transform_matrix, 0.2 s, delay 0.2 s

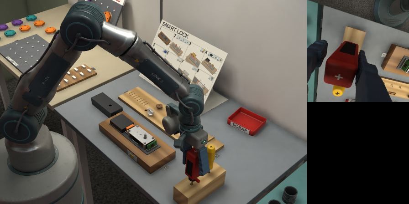R 315 -452 171, 0 0 -100, 21 98 0, 64. Camera -527 -959 1158, 63 49 -61, 61 -79 -1
matrix: -0.978 0.209 0.003 0.315 0.209 0.978 -0.004 -0.452 -0.004 -0.004 -1.000 0.171; gripper: 0.064

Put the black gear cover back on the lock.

matrix: -0.979 0.205 0.004 0.316 0.205 0.979 -0.006 -0.446 -0.005 -0.005 -1.000 0.233
